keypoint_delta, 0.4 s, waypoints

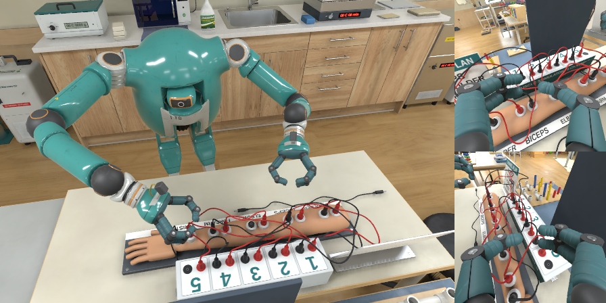R -83 573 370, 86 45 -25, -23 -9 -97, 22, tips 0 -20 130, 12 19 131, -12 19 131. L 169 575 499, -15 38 -91, -96 17 23, 22, tips 0 20 130, 12 -19 130, -12 -19 131. Base. Camera 780, -1 67 74, 100 1 0

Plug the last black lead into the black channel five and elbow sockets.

R569453553431582500440575508t500500500i500500500m500501500 L591461513499571550495554526t500500500i500500500m500500500 B500500500
